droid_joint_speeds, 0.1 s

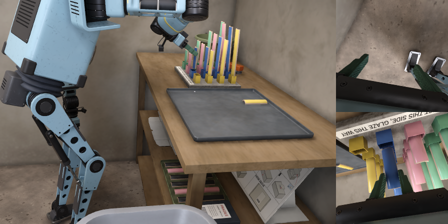R joints 116 38 -114 122 32 -94 -62, 538 -227 964, 73 -36 -58, 44 90 -1, 31. L joints 40 28 -115 48 -161 17 -86, 143 321 378, 1 0 -100, 1 -100 0, 110. Torso joints 447. Base. Camera -475 -1332 1287, 58 72 -39, 80 -60 7

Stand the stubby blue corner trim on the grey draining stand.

[0.00, 0.01, 0.00, 0.01, 0.00, 0.00, 0.00, 0.99, 0.00, 0.00, 0.01, 0.01, -0.01, 0.01, 0.00, 0.00, 0.000, 0.000, 0.000, 0.00]
